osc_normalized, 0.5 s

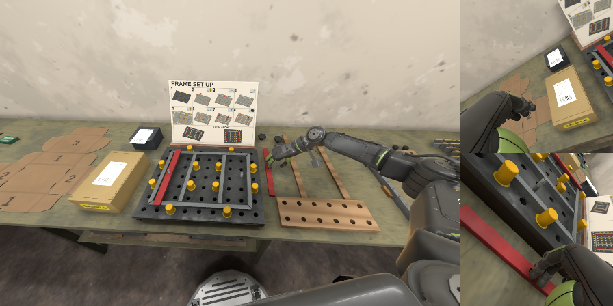R 520 -310 845, 17 -4 -98, 24 97 1, 36, tips 15 23 124, 24 76 126, 6 72 125, -10 40 66, -21 39 59. L 302 431 1179, 0 0 -100, -100 0 0, 96, tips 15 12 123, 21 -106 124, 4 -106 125, -13 -107 122, -28 -104 102. Base. Head -10 45. Camera 101 -13 1391, 70 -12 -71, -18 -98 0

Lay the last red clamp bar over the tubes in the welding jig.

[-0.011, 0.100, 0.048, 0.053, 0.205, 0.010, 0.30, 0.000, 0.000, 0.000, 0.006, 0.004, -0.002, 0.000, 0.000, 0.000, 0.000, 0.000, 0.000, 0.000, 0.000, 0.000, 0.001, -0.005, 0.002, 0.000, 0.000, 0.000, -1.00, 0.000, 0.000, 0.000, 0.000, 0.000, 0.000, 0.000, 0.000, 0.000, 0.000, 0.000, 0.000, 0.000, 0.000, 0.000, 0.000, 0.000, 0.000, 0.000, 0.000]
